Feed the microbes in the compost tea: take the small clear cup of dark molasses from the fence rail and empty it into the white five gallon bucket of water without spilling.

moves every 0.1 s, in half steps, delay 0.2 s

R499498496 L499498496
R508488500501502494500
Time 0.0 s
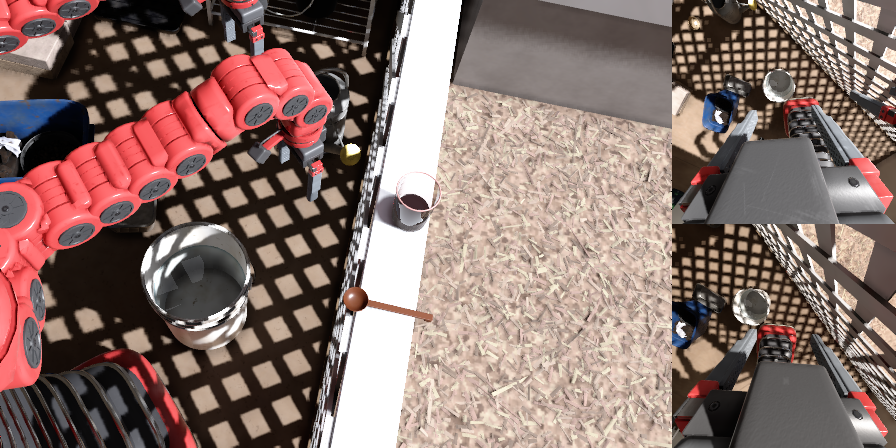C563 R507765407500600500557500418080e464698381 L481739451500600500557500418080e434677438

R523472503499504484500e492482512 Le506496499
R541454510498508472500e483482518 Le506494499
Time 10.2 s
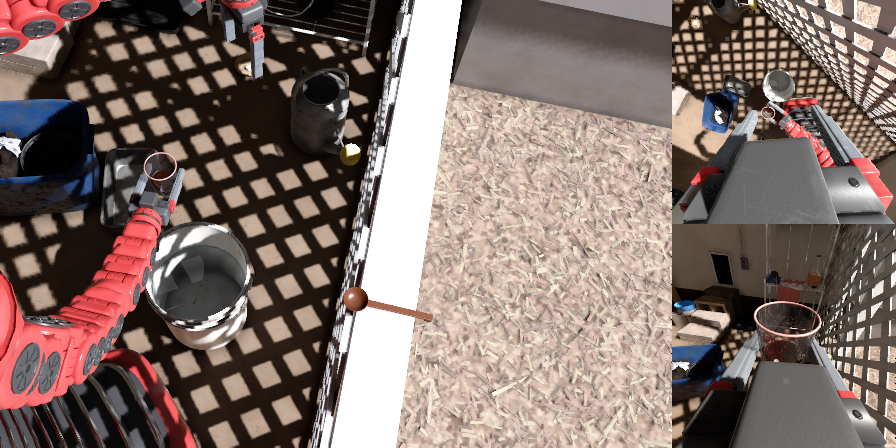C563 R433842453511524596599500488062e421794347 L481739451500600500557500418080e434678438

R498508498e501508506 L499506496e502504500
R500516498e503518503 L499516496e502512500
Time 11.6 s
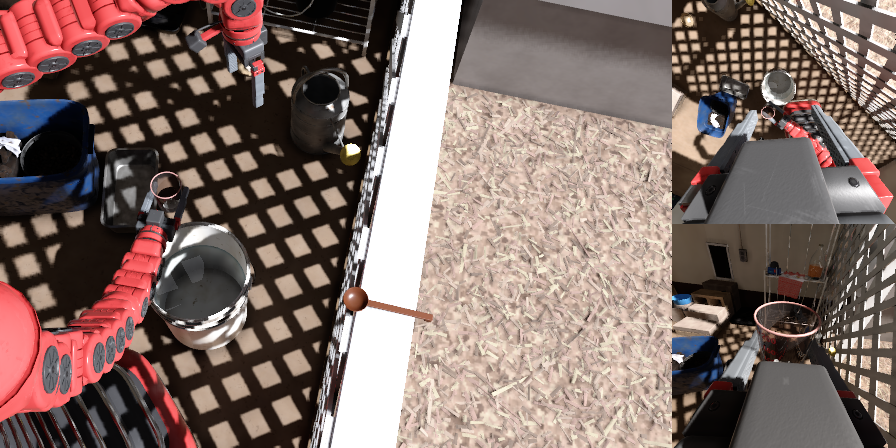C563 R433865453511524596599500488062e421817349 L481763451500600500557500418080e434701438

R498542498e500548502 L499544496e502548500
R500546498e500552502 L498548498e504550499
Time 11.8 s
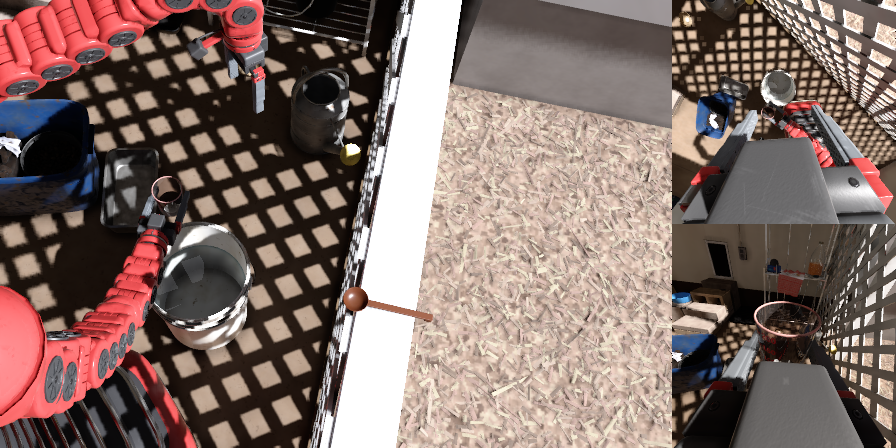C563 R433870453511524596599500488062e422821349 L481767451500600500557500418080e434705438

R498548500e500554502 L500550498e504552499
R502552498e498556502 L499552496e504554499
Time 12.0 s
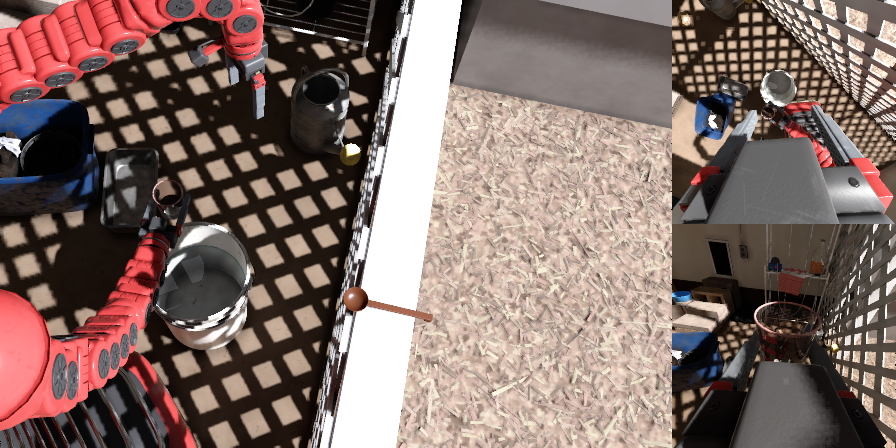C563 R433874453511524596599500489062e422825349 L481772451500600500557500418080e434710438

R500552498e500554502 L499552496e502554500
R498552498e500554502 L499554496e502556500
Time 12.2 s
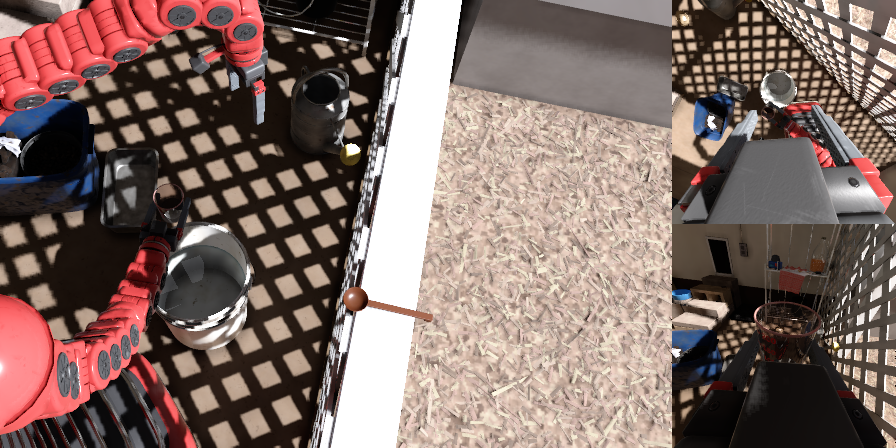C563 R433879453511524596599500488062e421831349 L481776451500600500557500418080e434715438

R500552498e501556504 L499554496e502554500
R500550498e500554500 L500550498e504552499
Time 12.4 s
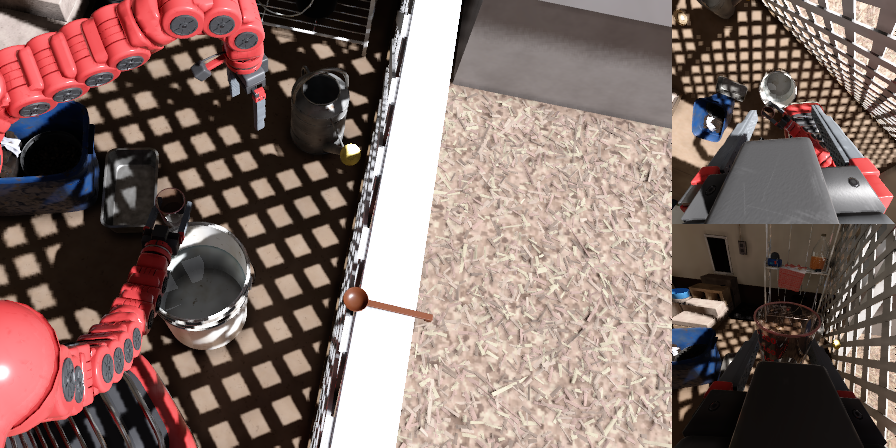C563 R433884453511524596599500489062e421835349 L481782451500600500557500418080e434720438

R502548498e502554502 L500550498e502552500
R498550498e500554502 L499550496e502554500
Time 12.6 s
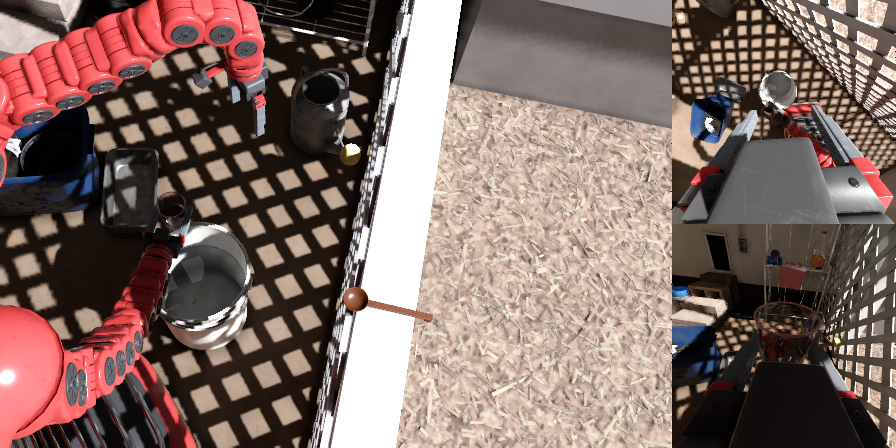C563 R433889453511524596599500488062e421840349 L481787451500600500557500418080e434725438

R500550498e500556502 L499552496e502554500
R500554498e499556504 L499554496e502556500
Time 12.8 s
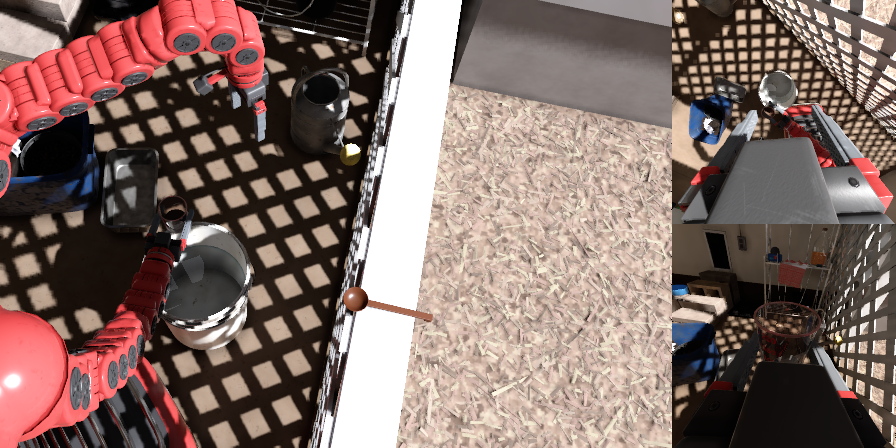C563 R433894453511524596599500489062e422845349 L481791451500600500557500418080e434730438

R500554498e500556502 L500554498e502556500
R500552498e500554502 L497552497e502554500
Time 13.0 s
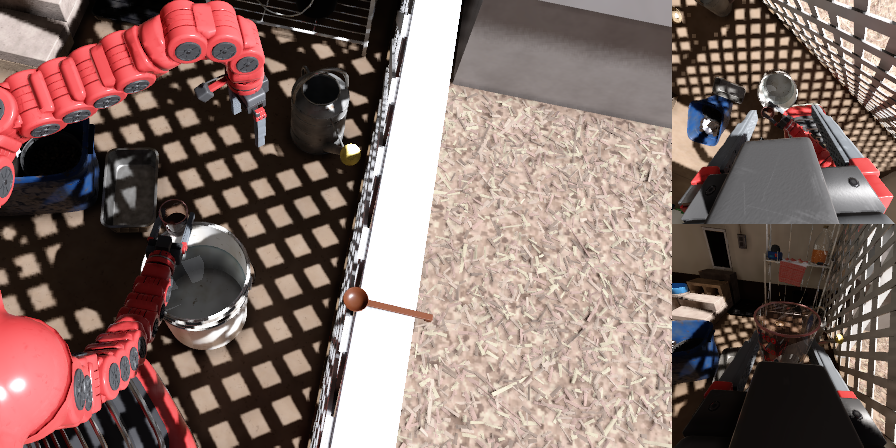C563 R433899453511524596599500488062e421850349 L481796451500600500557500418080e434735438

R502550498e502554502 L498550498e502554500
R498550498e500554502 L499550496e502554500
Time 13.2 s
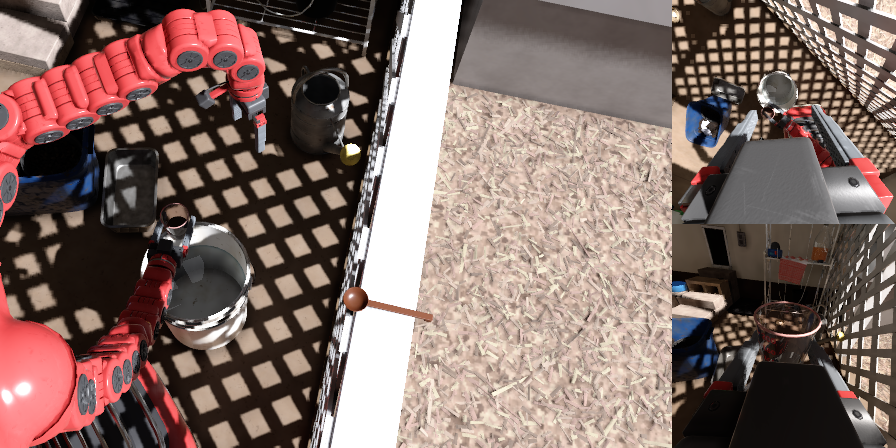C563 R433904453511524596599500488062e421855349 L481802451500600500557500418080e434740438

R500552498e499554504 L500554498e504556499
R500552498e500556500 L500552498e504554499
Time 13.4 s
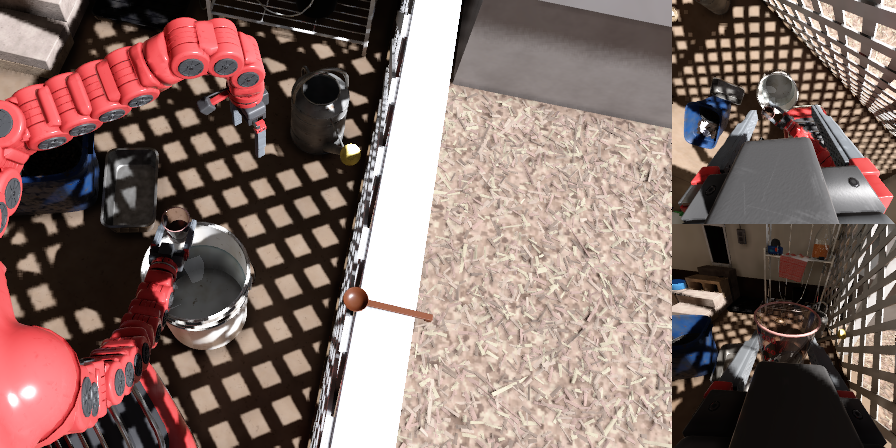C563 R433909453511524596599500489062e422860349 L481806451500600500557500418080e434745438

R498552498e500556500 L500552498e502554500
R502550498e500556500 L499550496e502554500
